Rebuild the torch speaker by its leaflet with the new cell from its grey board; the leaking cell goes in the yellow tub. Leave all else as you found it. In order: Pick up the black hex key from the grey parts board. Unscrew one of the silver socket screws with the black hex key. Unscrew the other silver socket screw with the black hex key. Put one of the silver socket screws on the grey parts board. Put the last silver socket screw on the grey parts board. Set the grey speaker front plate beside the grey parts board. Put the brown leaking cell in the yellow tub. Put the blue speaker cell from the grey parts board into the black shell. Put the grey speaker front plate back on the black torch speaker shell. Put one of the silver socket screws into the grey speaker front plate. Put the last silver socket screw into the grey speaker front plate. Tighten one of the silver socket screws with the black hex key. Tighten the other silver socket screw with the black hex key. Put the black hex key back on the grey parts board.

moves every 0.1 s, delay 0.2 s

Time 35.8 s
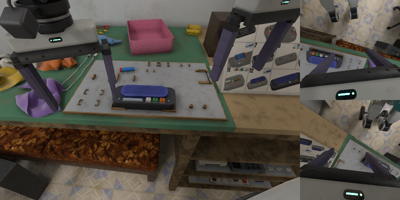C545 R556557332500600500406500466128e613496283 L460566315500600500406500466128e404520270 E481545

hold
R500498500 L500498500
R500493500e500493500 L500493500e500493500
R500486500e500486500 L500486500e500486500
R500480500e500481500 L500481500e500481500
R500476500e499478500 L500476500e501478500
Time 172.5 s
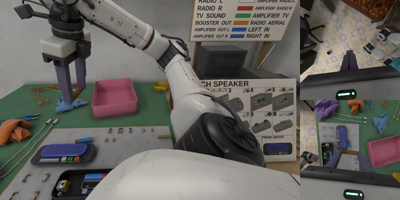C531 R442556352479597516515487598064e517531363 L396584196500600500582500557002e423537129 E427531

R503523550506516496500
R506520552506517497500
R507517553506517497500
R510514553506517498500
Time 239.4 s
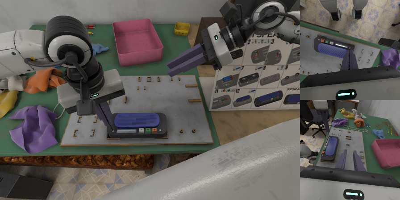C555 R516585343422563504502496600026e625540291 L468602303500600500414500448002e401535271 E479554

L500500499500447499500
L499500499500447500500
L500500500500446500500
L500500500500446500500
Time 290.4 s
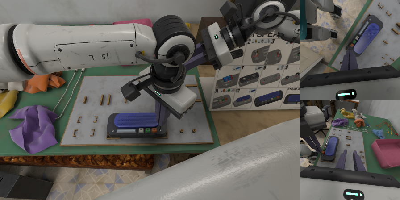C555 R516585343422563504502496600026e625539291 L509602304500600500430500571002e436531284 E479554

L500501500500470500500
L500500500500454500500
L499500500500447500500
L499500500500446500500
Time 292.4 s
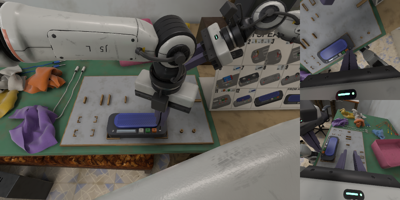C555 R516585343422563504502496600026e625539291 L508602303500600500596500471002e437522283 E479554

L500500500500445500500
L501500500500446500500
L501500500500446500500
L501500501500448500500
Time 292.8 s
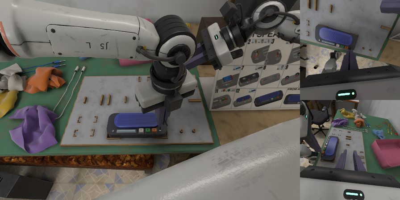C555 R516585343422563504502496600026e625539291 L509602303500600500586500551002e438519283 E479554

L500503501500460500500
L500505501500474500500
L500504500500487500500
hold
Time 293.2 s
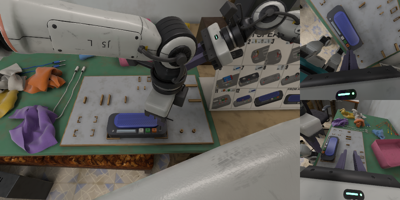C555 R516585343422563504502496600026e625539291 L509603303500600500536500593002e439516282 E479554

hold
L500501500500523500500
L500501499500546500500
L499501499500554500500
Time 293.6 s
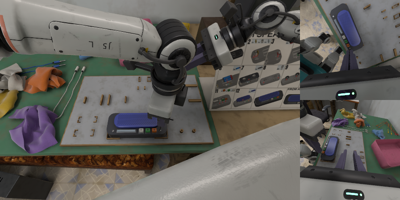C555 R516585343422563504502496600026e625539291 L509604303500600500533500594002e440516282 E479554

L499501500500554500500
L499501500500554500500
L499501500500555500500
L499501500500555500500
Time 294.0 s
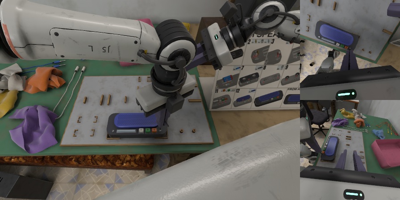C555 R516585343422563504502496600026e625539291 L509604303500600500591500542002e439519283 E479554

L499501500500554500500
L499501500500554500500
L499501501500555500500
L499501501500555500500
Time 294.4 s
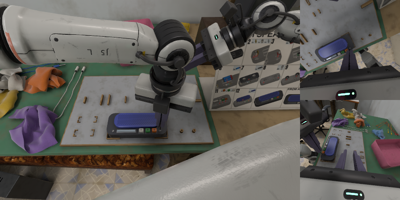C555 R516585343422563504502496600026e625539291 L508604303500600500592500462002e437523283 E479554

L499501501500554500500
L499501501500554500500
L500501501500555500500
L500501501500555500500
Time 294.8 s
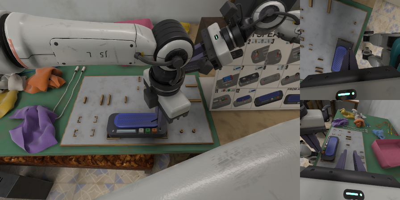C555 R516585343422563504502496600026e625539291 L508604303500600500535500406002e436525284 E479554

L500501501500554500500
L500501501500554500500
L500501501500554500500
L500501501500555500500
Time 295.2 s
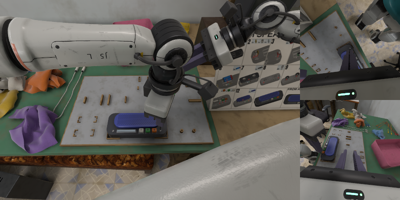C555 R516585343422563504502496600026e625539291 L508604304500600500455500411002e436528284 E479554

L501501501500555501500
L501501501501554501500
L501501500501554500500
L501501500500555500500
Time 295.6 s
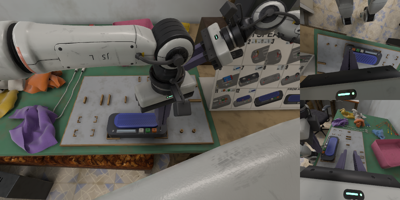C555 R516585343422563504502496600026e625539291 L509604304500600500404500472002e436529284 E479554

L501501500500554500500
L501501500500548500500
L500501500500541500500
L500501500500531500500
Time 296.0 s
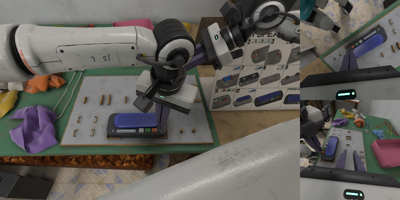C555 R516585343422563504502496600026e625539291 L509604304500600500413500550002e436531284 E479554

L500500500500520500500
L500499500500505500500
L500497500500493500500
L500495500500488500500
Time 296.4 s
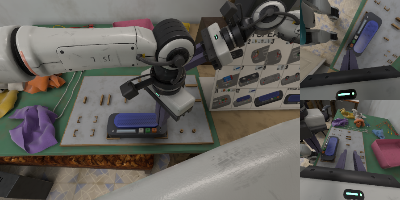C555 R516585343422563504502496600026e625539291 L509604304500600500440500580002e436531284 E479554

L500496500500488500500
L500498500500488500500
L500499501500485500500
L500500501500470500500
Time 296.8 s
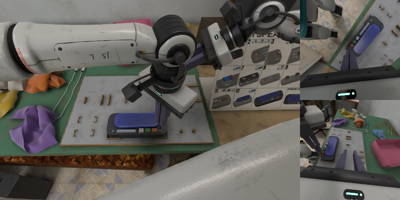C555 R516585343422563504502496600026e625539291 L509602304500600500427500569002e436530284 E479554

L499501500500455500500
L499501500500448500500
L499500500500446500500
L499500500500445500500
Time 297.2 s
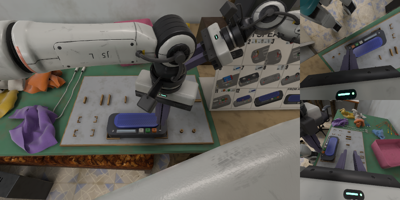C555 R516585343422563504502496600026e625539291 L509602304500600500403500523002e436530284 E479554

L499500500500445500500e499492499
L499500500500446500500
L500500499500446500500
L500500499500445499500
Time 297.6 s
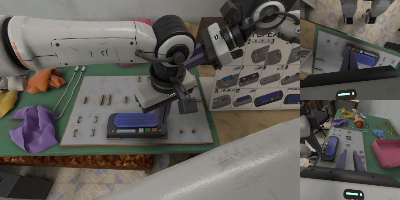C555 R516585343422563504502496600026e625539291 L508602304500600500417500444002e436528284 E479554

L500500499500445499500
L499500499500446500500
L500500499500446500500
L501500499500445500500
